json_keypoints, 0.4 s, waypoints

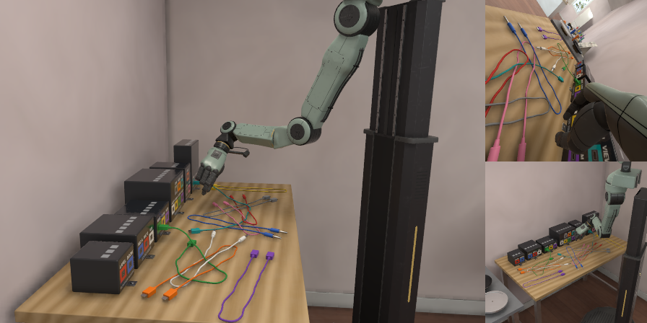R 485 -342 85, 33 -13 -94, 52 85 7, 16, tips 20 31 149, 21 81 150, 8 53 89, -13 48 80. Base. Camera 862 1182 525, -32 -93 -20, -95 32 1
{"arm": {"points": [445.5, -326.4, 197.2, 475.8, -357.3, 83.8, 494.5, -326.5, 86.2], "thumb": [19.7, 31.5, 148.6], "index": [20.5, 80.7, 149.9], "middle": [8.0, 52.5, 89.3], "ring": [-13.3, 48.2, 79.6]}, "base": [0.0, 0.0, 0.000]}

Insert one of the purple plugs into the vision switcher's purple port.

{"arm": {"points": [503.6, -213.3, 204.4, 481.4, -236.4, 87.4, 499.4, -205.6, 83.4], "thumb": [20.2, 31.3, 148.9], "index": [20.4, 80.4, 149.8], "middle": [7.9, 51.9, 89.8], "ring": [-13.3, 48.2, 79.8]}}
